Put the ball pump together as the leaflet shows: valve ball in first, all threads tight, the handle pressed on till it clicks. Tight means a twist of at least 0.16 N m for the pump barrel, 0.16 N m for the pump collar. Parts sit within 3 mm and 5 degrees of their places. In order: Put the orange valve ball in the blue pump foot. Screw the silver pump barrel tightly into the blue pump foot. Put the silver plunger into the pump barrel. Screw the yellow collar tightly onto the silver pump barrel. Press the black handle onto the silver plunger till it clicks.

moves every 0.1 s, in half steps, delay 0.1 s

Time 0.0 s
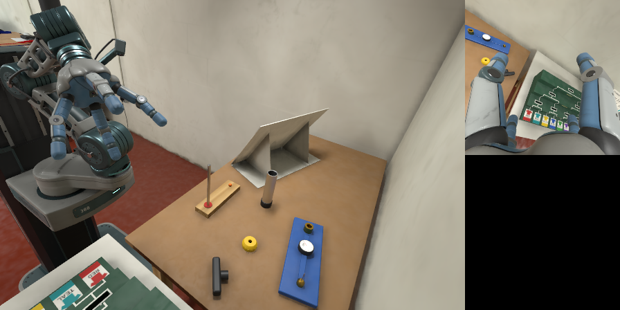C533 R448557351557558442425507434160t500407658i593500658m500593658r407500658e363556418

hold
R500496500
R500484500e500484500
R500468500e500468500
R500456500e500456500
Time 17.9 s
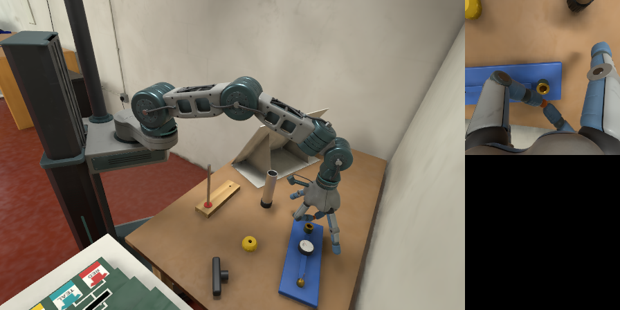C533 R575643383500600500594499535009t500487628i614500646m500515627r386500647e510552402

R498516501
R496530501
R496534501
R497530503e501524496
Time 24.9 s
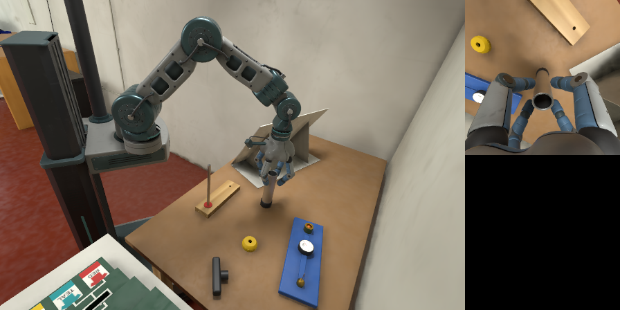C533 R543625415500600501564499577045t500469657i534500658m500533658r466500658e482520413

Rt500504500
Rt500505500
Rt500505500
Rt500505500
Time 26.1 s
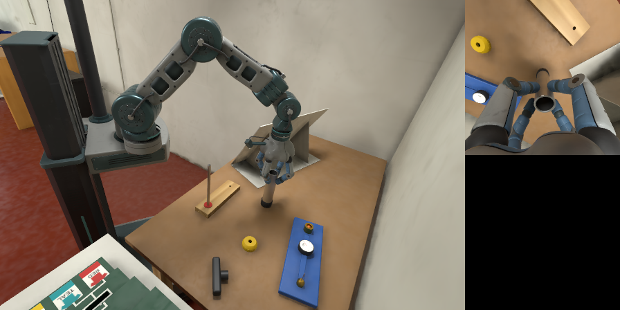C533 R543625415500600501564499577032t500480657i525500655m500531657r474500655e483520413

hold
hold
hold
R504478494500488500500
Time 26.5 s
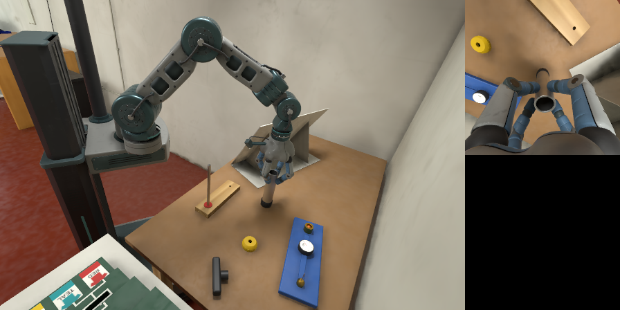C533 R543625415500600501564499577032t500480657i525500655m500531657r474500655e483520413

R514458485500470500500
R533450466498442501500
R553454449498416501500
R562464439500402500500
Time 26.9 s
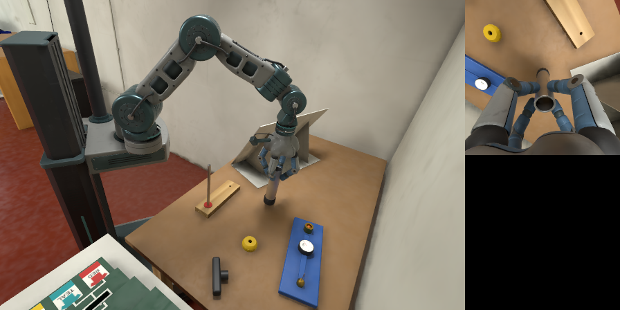C533 R547618411500600500545500589031t500480657i525500655m500531657r474500655e482520412

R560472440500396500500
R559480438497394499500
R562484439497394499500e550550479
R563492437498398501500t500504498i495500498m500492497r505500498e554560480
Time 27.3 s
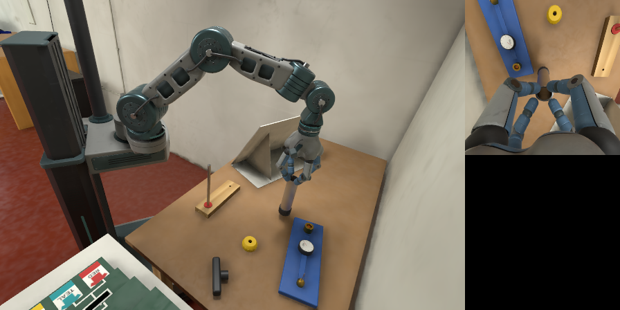C533 R560611398500600500472500596022t500485655i523500655m500526655r477500655e491526407

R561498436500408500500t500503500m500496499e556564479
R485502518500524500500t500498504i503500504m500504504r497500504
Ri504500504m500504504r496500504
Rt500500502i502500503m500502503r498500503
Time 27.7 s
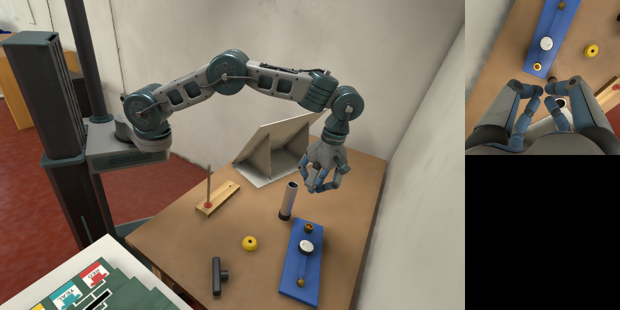C533 R568611390498600501436498577012t500488655i520500654m500519654r480500654e498534404

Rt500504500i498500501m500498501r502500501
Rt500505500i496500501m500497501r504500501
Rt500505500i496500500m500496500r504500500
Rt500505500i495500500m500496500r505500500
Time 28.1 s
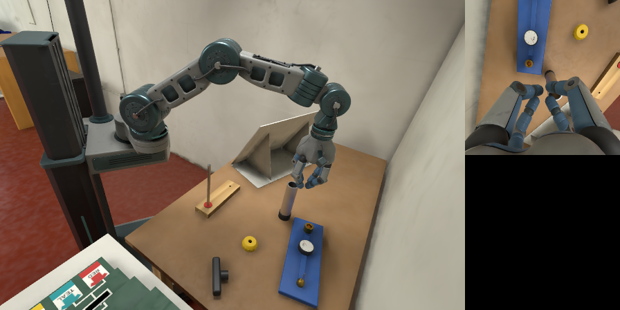C533 R565611393499600500447499585011t500490657i521500657m500520657r479500657e495531406

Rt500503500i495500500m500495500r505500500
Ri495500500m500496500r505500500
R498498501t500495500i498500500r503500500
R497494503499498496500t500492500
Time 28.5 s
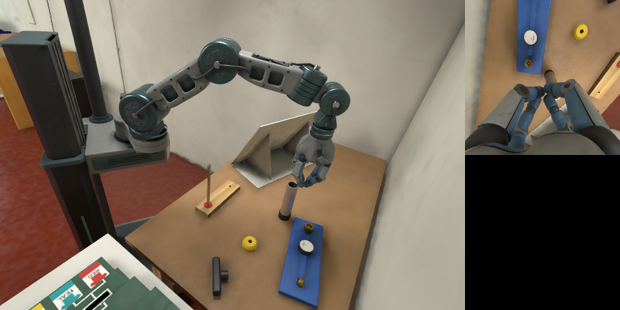C533 R564610394499600500447500585002t500494658i516500658m500515657r484500658e495530406

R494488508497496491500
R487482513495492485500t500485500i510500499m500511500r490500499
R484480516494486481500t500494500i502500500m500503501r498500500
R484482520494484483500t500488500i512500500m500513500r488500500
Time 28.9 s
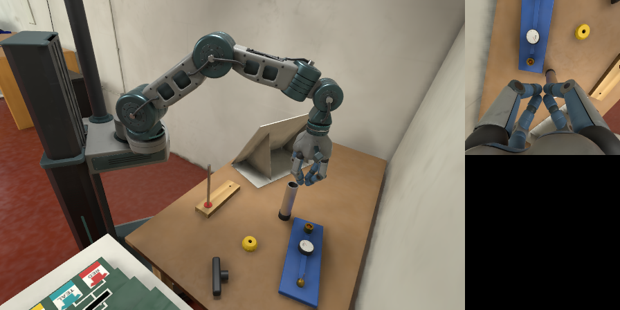C533 R563608395505600498445505583014t500484658i517500658m500516657r484500658e490526406

R482488523494482489500t500492500i507500500m500508500r492500500
R484506522499478503500t500486500i515500500m500515500r485500500
R487528517503476516500t500483500i518500500m500518500r482500500
R495536510505480522500
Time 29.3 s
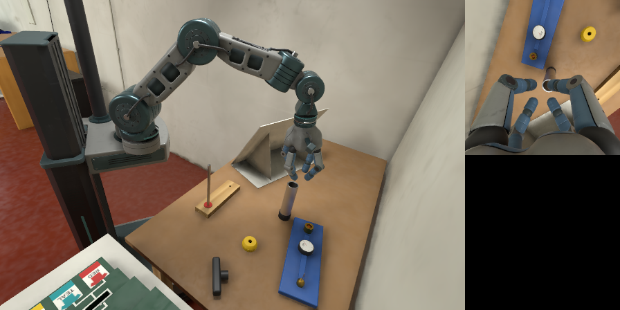C533 R560606399513599496434512574039t500470658i528500658m500529658r472500658e482521408

R499530504504486520500
R501516502504492511500
R500506500
R497502499501500502500
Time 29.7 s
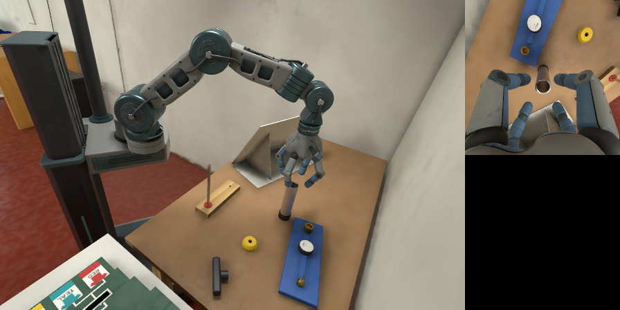C533 R559612401500600500425500567067t500457658i543500658m500543658r457500658e490526408

R498500501
hold
hold
R500516500t500503500i498500500m500497500r502500500
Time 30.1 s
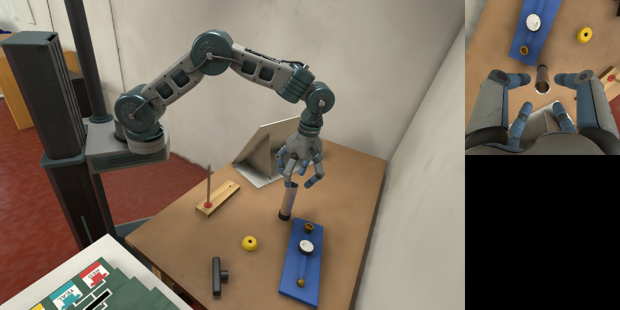C533 R559613401500600500425499567067t500457658i543500658m500543658r457500658e490526408

R499534498t500505499i493500498m500493498r507500498
R499544498499500498500t500505500i495500500m500495500r505500500
R499544498t500505499i493500498m500493498r507500498
R500538500t500511497i483500495m500483495r517500495
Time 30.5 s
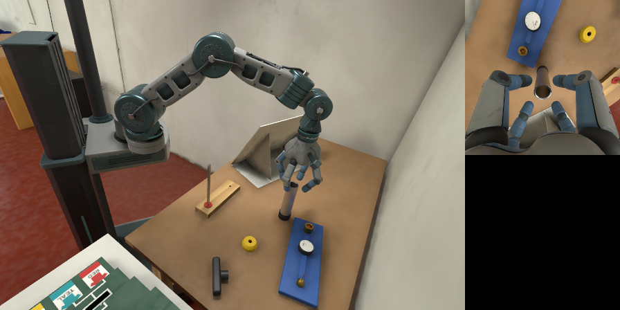C533 R559618401500600500425500567058t500461657i538500657m500538657r462500657e491528407

R500528500t500502500i499500500m500499500r501500500
R498516501t500507498i490500497m500491497r509500497
Rt500496502i505500503m500505503r494500503
R500500500t500504499i494500499m500494499r506500499
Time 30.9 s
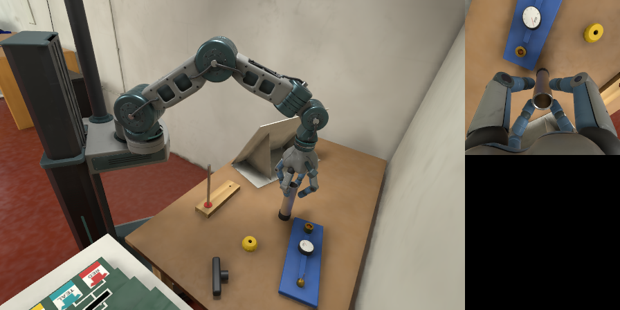C533 R558625401500600500425500567043t500468656i530500655m500530655r470500655e493530407

Rt500509497i487500495m500487495r514500495
Rt500502501i499500502m500499502r501500502
Rt500499503i506500503m500507503r494500503
Rt500496502i501500501m500502502r499500501
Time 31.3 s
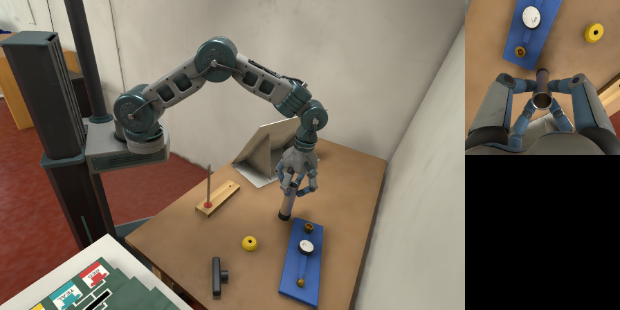C533 R558625401500600500425500567033t500473655i526500655m500525655r474500655e493530407

Rt500504499i492500498m500493498r508500498
Rt500508497i487500496m500487496r513500496
Rt500507497i489500496m500489496r511500496
Rt500504498
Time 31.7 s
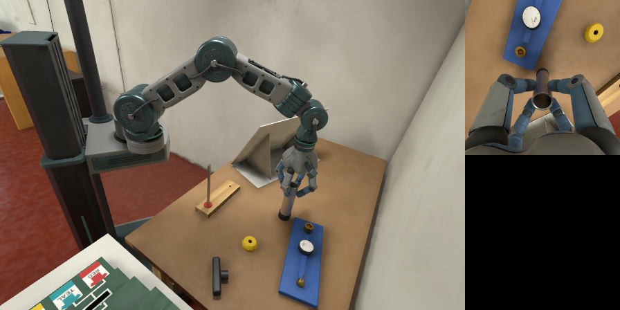C533 R558625401500600500425500567033t500474656i526500656m500526656r474500656e493530407

hold
hold
Rt500503499
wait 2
R503480497498498501500
R511460488498494501500
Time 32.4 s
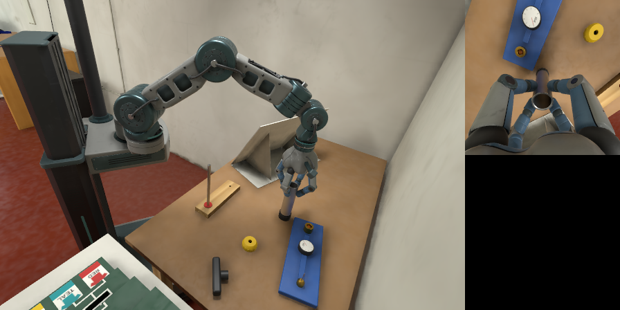C533 R558625401500600500425500567032t500474656i526500656m500525656r474500656e493530407

R528446470500490500500e509508489
R546444449501484502500
R557454437501480502500
R559468438500482500500
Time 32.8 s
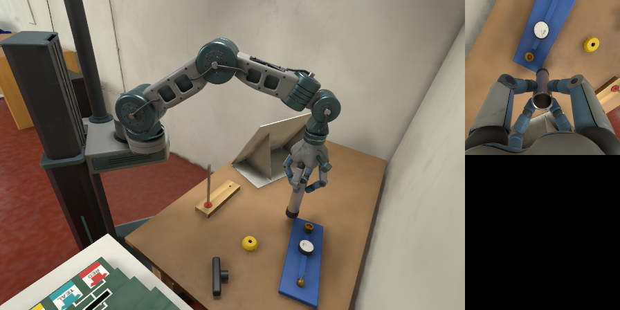C533 R564615394500600500421500561032t500474656i526500656m500525656r474500656e495532406

R545488451500488500500
R529502467500492500500
R514506485
R505502496
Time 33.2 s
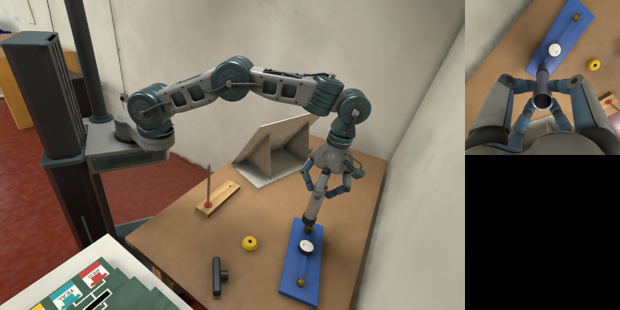C533 R574611383499600501415499552032t500474656i526500656m500525656r474500656e505542403

R500500500497500499500
hold
hold
hold
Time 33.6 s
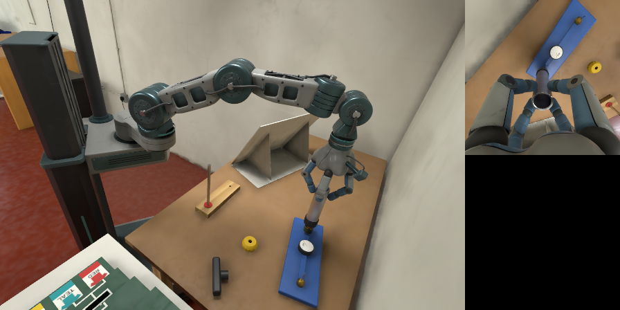C533 R574612383500600500415500552032t500474656i526500656m500525656r474500656e505541403

hold
R501502502
R503506501
R502508499i490501496r510501496
R500510500i490501496r510501496
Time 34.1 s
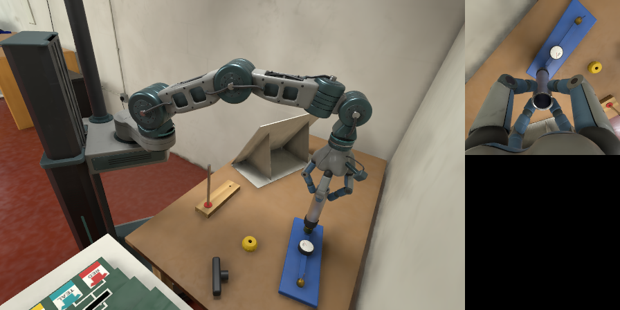C533 R574612383500600500415500552032t500474656i526500656m500525656r474500656e505542403

R500510500i490501496r510501496
R500510500i490501496r510501496
R502510499i490501496r510501496
R500510500i490501496r510501496
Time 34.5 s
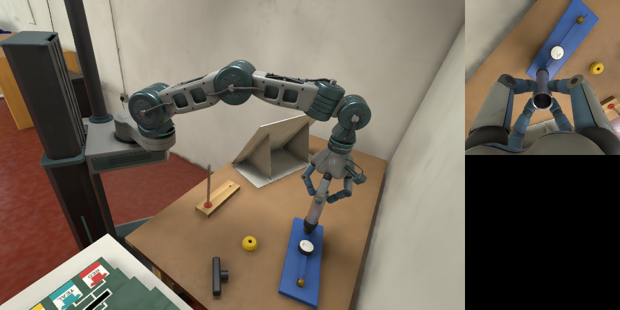C533 R575615383500600500415500552032t500474656i526500656m500525656r474500656e506542403

R500510500i490501496r510501496
R500510500i490501496r510501496
R500510500i490501496r510501496
R501510502i490501495
